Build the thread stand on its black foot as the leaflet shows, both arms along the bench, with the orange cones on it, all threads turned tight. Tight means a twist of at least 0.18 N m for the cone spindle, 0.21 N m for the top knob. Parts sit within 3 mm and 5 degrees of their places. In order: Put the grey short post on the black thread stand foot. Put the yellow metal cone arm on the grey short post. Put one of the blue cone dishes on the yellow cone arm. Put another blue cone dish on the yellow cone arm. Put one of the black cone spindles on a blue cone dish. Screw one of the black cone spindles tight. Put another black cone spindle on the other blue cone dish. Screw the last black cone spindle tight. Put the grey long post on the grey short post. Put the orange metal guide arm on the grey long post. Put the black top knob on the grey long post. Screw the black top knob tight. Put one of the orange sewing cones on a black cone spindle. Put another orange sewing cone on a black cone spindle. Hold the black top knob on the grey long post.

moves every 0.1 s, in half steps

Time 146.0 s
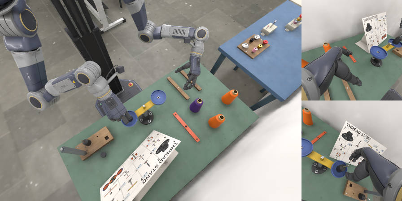C566 R470654306505600504559500420046t515517625i524578625m506577625r490540566l479539560e383642320 L542671360444579477462500592096t515511624i524397625m506396625r490460566l478461560e495650426

R469500494501520502500
R459512493501528502500
R454518491501534502500
R450520488501536502500
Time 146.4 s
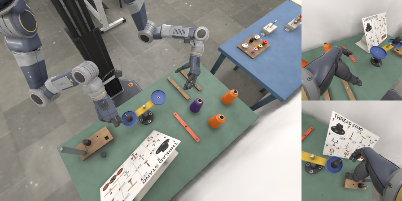C566 R461657303505600504539501408046t515516625i524578625m506577625r490540566l479539560e381645325 L542671360444579477462500592096t515511624i524397625m506396625r490460566l478461560e495650426

R450520488499536503500e483516539
R448520488499536503500e485514535
R448520488501536502500e487514539
R449520489501538502500e490512540
